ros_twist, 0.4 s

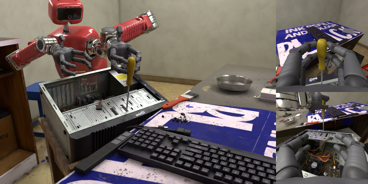R 585 411 866, 22 93 -31, 96 -27 -13, 70, tips 18 -43 146, 18 43 147, -18 43 147, -18 -43 147. L 677 682 911, 65 71 -28, 73 -68 -2, 20, tips 18 17 145, 18 -18 145, -18 -16 146, -18 17 146. Camera 1417 1043 1104, -86 -39 -33, -40 91 -2

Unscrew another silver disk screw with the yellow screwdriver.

right_twist: {linear: {x: 0.000, y: 0.000, z: 0.000}, angular: {x: 0.00, y: 0.00, z: 0.00}}
right_gripper: {position: 0.071}
right_thumb: {thumb_x: 0.000, thumb_y: 0.000, thumb_z: 0.000}
right_index: {index_x: 0.000, index_y: 0.000, index_z: 0.000}
right_middle: {middle_x: 0.000, middle_y: 0.000, middle_z: 0.000}
right_ring: {ring_x: 0.000, ring_y: 0.000, ring_z: 0.000}
left_twist: {linear: {x: -0.004, y: -0.002, z: 0.005}, angular: {x: -0.14, y: -0.16, z: -0.71}}
left_gripper: {position: 0.005}
left_thumb: {thumb_x: 0.000, thumb_y: 0.000, thumb_z: 0.000}
left_index: {index_x: 0.000, index_y: 0.000, index_z: 0.000}
left_middle: {middle_x: 0.000, middle_y: 0.000, middle_z: 0.000}
left_ring: {ring_x: 0.000, ring_y: 0.000, ring_z: 0.000}
